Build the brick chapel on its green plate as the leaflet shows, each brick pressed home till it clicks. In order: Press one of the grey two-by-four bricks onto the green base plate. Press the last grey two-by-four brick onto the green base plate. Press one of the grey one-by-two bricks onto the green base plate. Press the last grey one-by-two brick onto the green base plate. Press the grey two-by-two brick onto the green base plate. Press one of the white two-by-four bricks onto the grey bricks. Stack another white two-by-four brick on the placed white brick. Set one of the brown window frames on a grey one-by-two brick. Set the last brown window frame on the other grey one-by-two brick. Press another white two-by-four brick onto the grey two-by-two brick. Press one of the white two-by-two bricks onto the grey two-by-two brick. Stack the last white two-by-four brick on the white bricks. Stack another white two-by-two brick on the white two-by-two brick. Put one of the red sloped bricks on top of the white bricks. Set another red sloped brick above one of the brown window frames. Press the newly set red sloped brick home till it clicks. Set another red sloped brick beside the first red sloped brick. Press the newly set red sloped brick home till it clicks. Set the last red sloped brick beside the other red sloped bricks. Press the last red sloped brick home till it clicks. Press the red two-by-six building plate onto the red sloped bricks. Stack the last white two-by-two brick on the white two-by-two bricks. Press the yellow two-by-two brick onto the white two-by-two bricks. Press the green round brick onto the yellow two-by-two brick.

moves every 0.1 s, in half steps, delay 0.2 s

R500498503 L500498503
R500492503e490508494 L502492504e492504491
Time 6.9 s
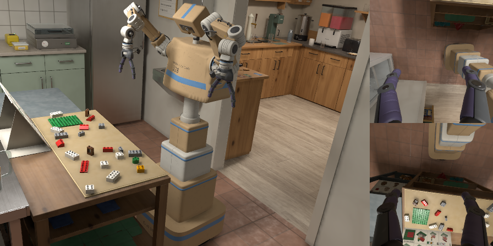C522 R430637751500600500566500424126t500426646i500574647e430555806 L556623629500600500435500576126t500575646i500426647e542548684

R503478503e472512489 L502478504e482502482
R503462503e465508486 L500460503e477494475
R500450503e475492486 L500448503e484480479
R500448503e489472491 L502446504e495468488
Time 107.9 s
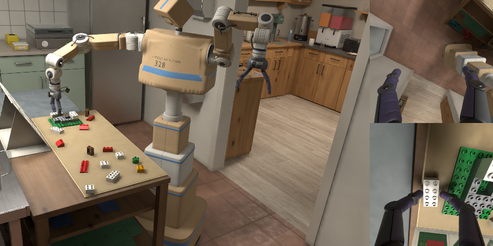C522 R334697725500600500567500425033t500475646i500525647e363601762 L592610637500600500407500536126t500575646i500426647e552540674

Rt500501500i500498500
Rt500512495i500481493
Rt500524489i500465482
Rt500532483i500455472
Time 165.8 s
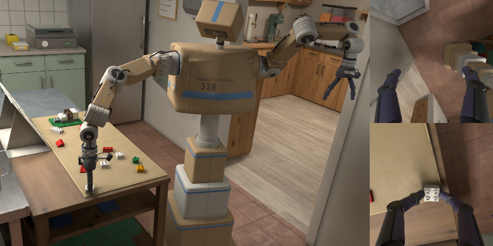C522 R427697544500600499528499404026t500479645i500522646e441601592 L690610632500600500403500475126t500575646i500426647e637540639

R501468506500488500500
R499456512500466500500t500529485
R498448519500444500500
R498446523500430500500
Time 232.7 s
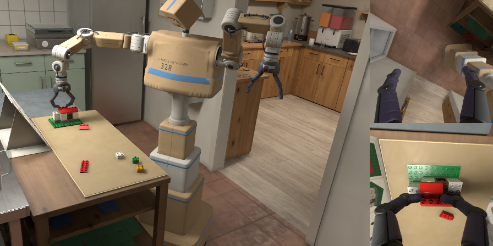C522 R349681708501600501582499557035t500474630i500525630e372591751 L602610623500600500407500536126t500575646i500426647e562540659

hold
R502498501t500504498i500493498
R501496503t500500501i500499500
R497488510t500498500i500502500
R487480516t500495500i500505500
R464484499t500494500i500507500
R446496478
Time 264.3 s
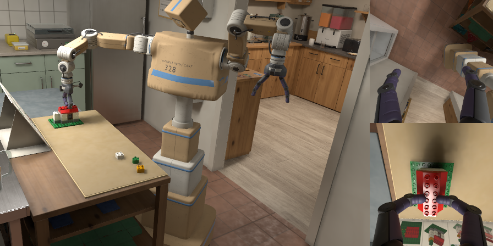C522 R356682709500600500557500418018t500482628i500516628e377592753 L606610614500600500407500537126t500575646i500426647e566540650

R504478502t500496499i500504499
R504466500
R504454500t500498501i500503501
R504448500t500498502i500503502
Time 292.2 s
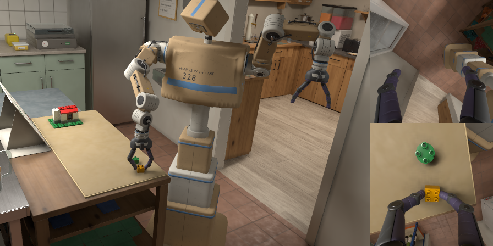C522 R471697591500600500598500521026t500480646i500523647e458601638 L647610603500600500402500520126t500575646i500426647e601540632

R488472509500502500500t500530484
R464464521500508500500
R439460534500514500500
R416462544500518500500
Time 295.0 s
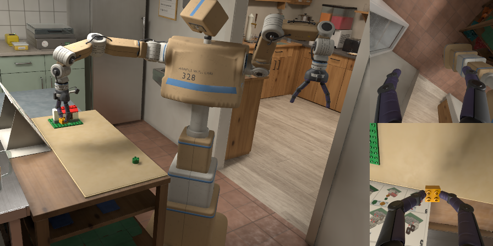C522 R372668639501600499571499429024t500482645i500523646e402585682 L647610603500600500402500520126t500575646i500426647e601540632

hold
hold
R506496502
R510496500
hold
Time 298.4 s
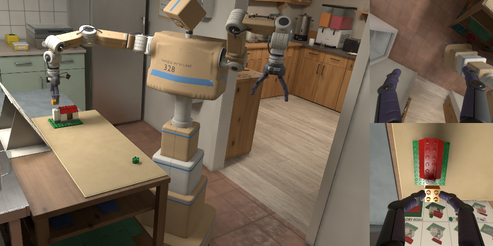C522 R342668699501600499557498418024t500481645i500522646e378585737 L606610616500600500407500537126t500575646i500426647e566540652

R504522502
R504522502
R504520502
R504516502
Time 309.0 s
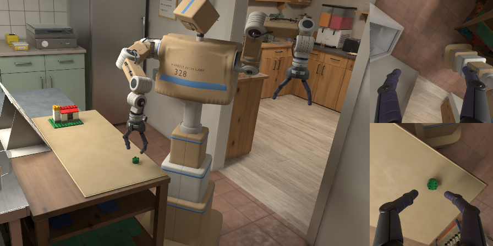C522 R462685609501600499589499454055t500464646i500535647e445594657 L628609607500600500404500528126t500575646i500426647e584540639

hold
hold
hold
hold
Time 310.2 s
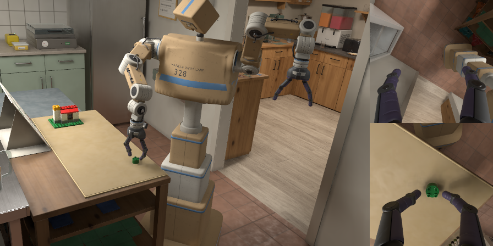C522 R463695609500600500588500453042t500471646i500530647e449601657 L629610606500600500404500528126t500575646i500426647e585540639

Rt500506500i500495500
R497498505t500506500i500495500
Rt500502499i500498499
Rt500513495i500480493
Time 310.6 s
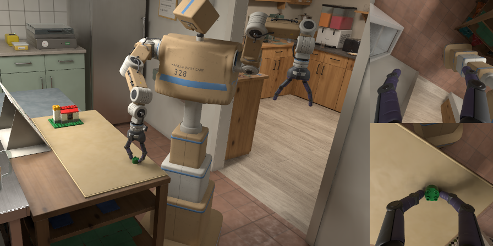C522 R463697609500600500588500453030t500478646i500524647e450603657 L629610606500600500404500528126t500575646i500426647e585540639

Rt500524488i500463482
Rt500532483i500454473
R498494506
R496482507i500455473
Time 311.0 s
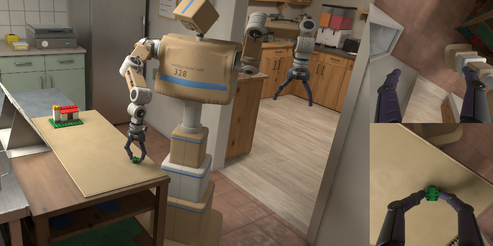C522 R463697609500600500588500453025t500481645i500522646e449603657 L629610606500600500404500528126t500575646i500426647e585540639

R488470511
R463462524500504500500
R437460536500506500500
R414462547500508500500
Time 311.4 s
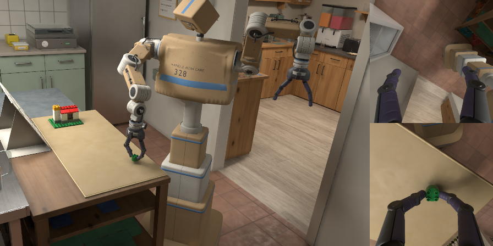C522 R462694610500600499588500453024t500481645i500522646e447601657 L629610606500600500404500528126t500575646i500426647e585540639

R402464554501508498500
R398466556501510498500e407472550
R400466557501512498500e416468554
R403466557500512500500e426472557
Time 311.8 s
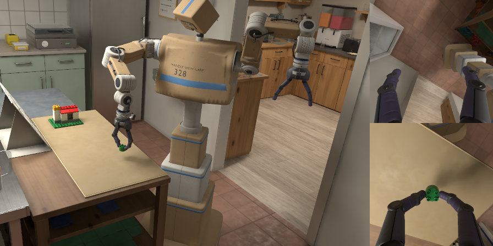C522 R444686619500600499585499448024t500481645i500522646e427595664 L629610606500600500404500528126t500575646i500426647e585540639

R401466556502512501500e434480560 Le499502497
R399468555502514501500e441484560
R398468556503514499500e447478561
R402464554500514500500e459470557
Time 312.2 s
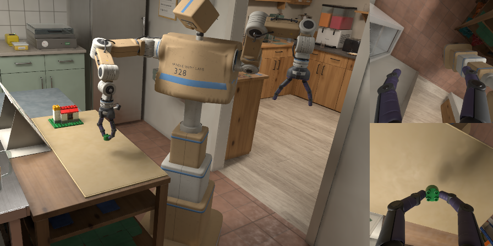C522 R423680630500600499580499441024t500481645i500522646e409589676 L629610606500600500404500528126t500575646i500426647e585539638

R402466554500512500500e465474556
R402468554502512501500e469486553
R402466554502514501500e474486552
R403466552500514500500
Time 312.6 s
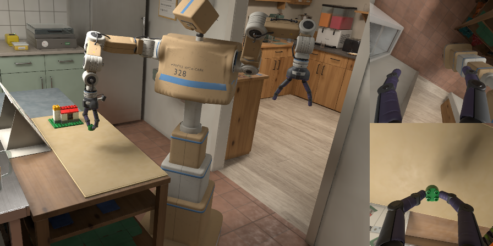C522 R402673641501600499574499433024t500481645i500522646e399584690 L628610606500600500404500528126t500575646i500426647e585540639

R401466556500512500500
R402466554502510501500
R406470552501510503500
R416476546501508503500
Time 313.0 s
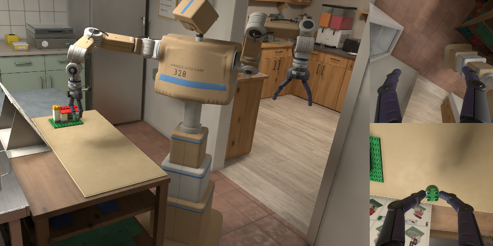C522 R381667652501600499568498427024t500481645i500522646e394582702 L628610606500600500404500528126t500575646i500426647e586540639

R429482541501506503500
R451494528
R470504517502502501500
R487506509
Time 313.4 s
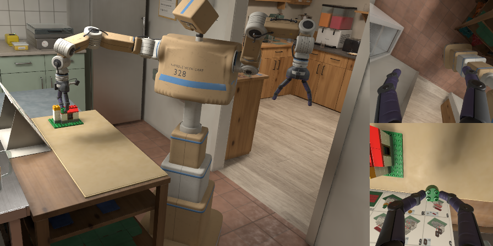C522 R365663661501600499564498423024t500481645i500522646e392581706 L628610606500600500404500528126t500575646i500426647e586540639

hold
hold
hold
hold
hold
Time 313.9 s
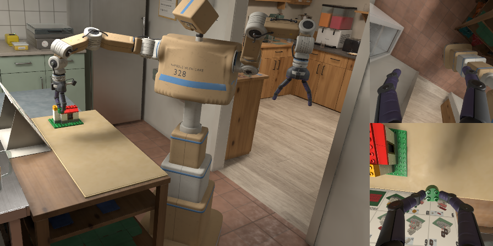C522 R362665662501600499564499423024t500481645i500522646e392582705 L628610606500600500404500528126t500575646i500426647e586540639

R507496500
R510496499
hold
hold
hold
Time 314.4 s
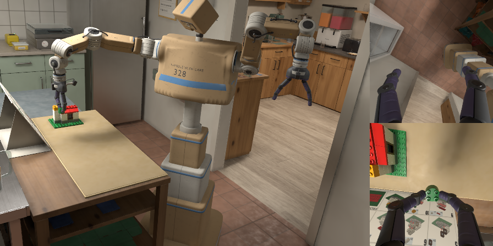C522 R363664662500600499564499423024t500481645i500522646e392582705 L628610606500600500404500528126t500575646i500426647e586540639

B499499499
B494492496
B487482490
B479472484
B474466480
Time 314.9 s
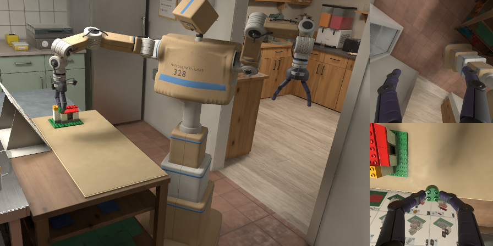C522 R361664664500600500563500423024t500481645i500522646e392582707 L627611607500600501404500529126t500575646i500426647e584540640

B472463479
B473465481
B478471484
B486482490
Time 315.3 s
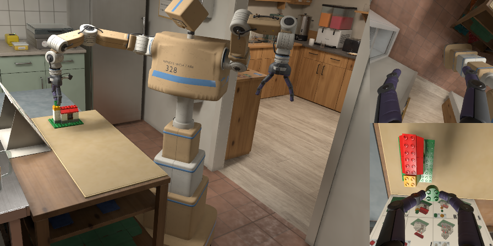C522 R348665690501600499559499419024t500481645i500522646e382582727 L609609617500600500406500534126t500575646i500426647e571540650

hold
hold
hold
hold
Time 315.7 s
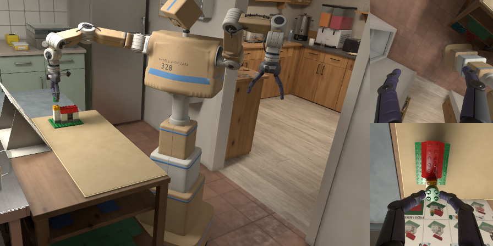C522 R343664700500600499557499418024t500481645i500522646e376582739 L603610621500600500407500537126t500575646i500426647e564541657

Rt500530485i500454472
hold
hold
hold
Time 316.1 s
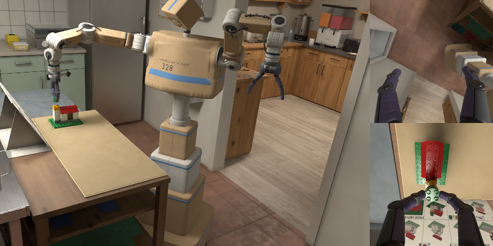C522 R343665700500600499557499418024t500481645i500522646e376582740 L602610621500600500407500537126t500575646i500426647e563540657

hold
hold
R504504505498502499500
R505512507496504498500
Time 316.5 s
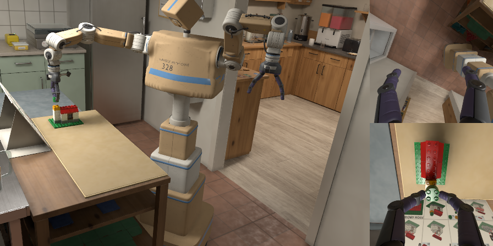C522 R343664699500600499557499418024t500481645i500522646e376582740 L603610621500600500407500537126t500575646i500426647e563540657

R503518506496504498500
R503518504
R504518502
R504516500
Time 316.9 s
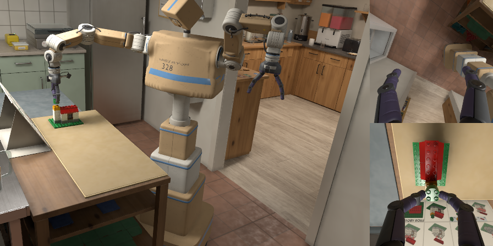C522 R343668700502600498555497417024t500481645i500522646e376583741 L603610621500600500407500537126t500575646i500426647e563540657

R504510500
R504504502
hold
hold
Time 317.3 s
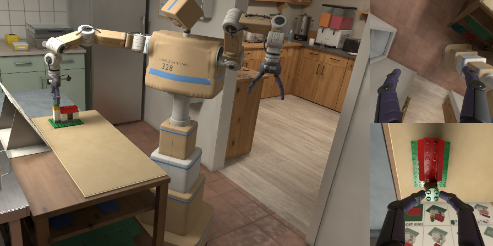C522 R343671700502600498555497417024t500481645i500522646e376585741 L603610621500600500407500537126t500575646i500426647e563540657

hold
R502498505
R499496506
hold
R503500504
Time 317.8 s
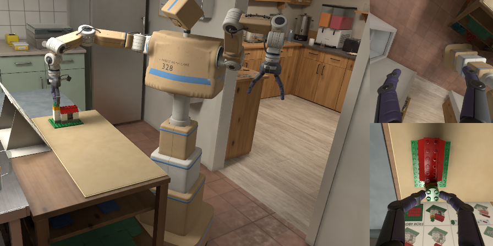C522 R343671700501600497555497417024t500481645i500522646e375585741 L603610621500600500407500537126t500575646i500426647e563540657

R503502504502502501500
R503504504504502502500
R503508504504500502500
R503510504
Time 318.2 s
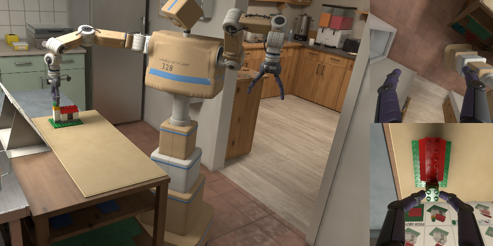C522 R343671701501600498554498416024t500481645i500522646e375585741 L603610621500600500407500537126t500575646i500426647e563540657

R500512504
R500510504
R502510505
hold
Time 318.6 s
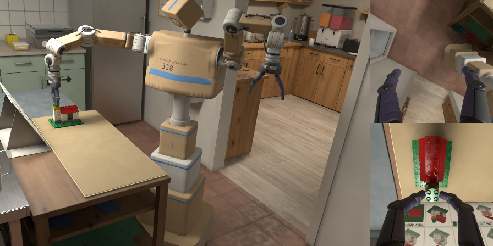C522 R342672700501600499555499416024t500481645i500522646e376586740 L603610621500600500407500537126t500575646i500426647e563540657

hold
R502504505t500516494i500474490
R503500504t500500501i500499500
R503500504t500498500i500502500
R503496504t500496500i500503500
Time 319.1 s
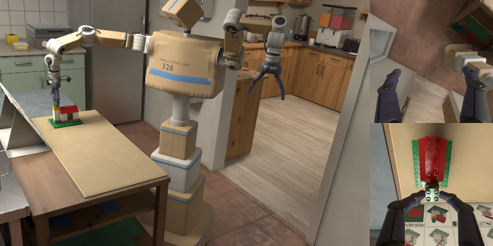C522 R343672700501600499555499416025t500481645i500523646e376586740 L603610621500600500407500537126t500575646i500426647e563540657

R503484504t500488499i500509500
R508470502t500481500i500516500
R529454501t500485500i500515500
R553448502i500508500
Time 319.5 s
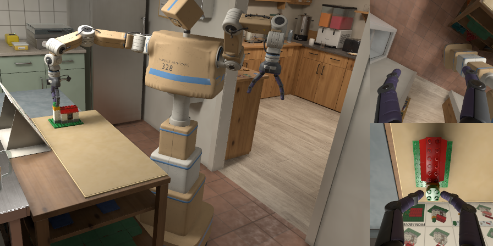C522 R342671701501600499555499416039t500473645i500529646e376585740 L603610621500600500407500537126t500575646i500426647e563540657

R578448502i500501500e499468538
R594452501e501466532
R603456501e502472526
R602462503e503476515
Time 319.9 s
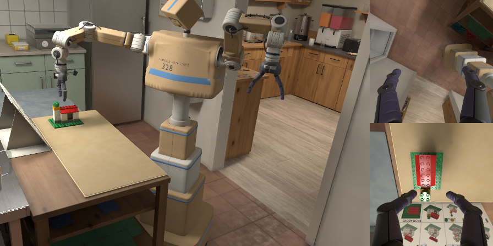C522 R354661701500600499555499416061t500461645i500539646e375581747 L603610621500600500407500536126t500575646i500426647e563540657

R591472502501500498500e504480505
R575482503e505486496
R551498502e502492496
R529510501e500502491
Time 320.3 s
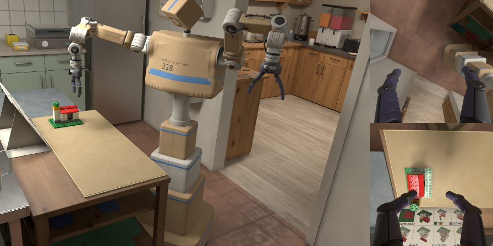C522 R373655701499600499555500416061t500461645i500539646e375576753 L603610621500600500407500537126t500575646i500426647e563540657

R514512503e499504493
hold
hold
hold
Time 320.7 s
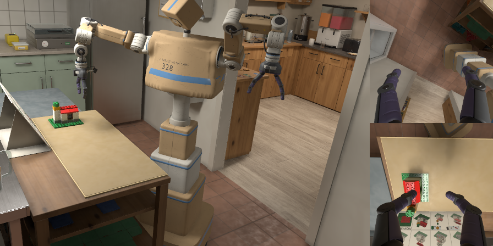C522 R378656701500600500555500416061t500461645i500538646e376575752 L603610621500600500407500537126t500575646i500426647e563540657

hold
hold
R499496502
hold
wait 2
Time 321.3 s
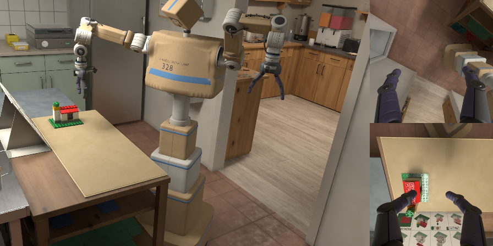C522 R378656701500600499555499416061t500461645i500538646e375575752 L603610621500600500407500537126t500575646i500426647e563540657

hold
hold
hold
hold
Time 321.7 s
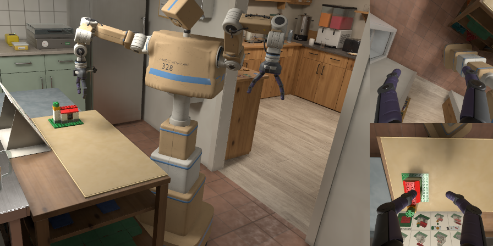C522 R377656701500600499555499416061t500461645i500538646e375575753 L603610621500600500407500537126t500575646i500426647e563540657

hold
hold
hold
hold
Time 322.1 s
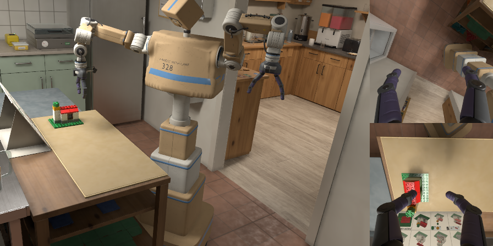C522 R377656701500600499555499416061t500461645i500538646e375575753 L603610621500600500407500537126t500575646i500426647e563540657

done
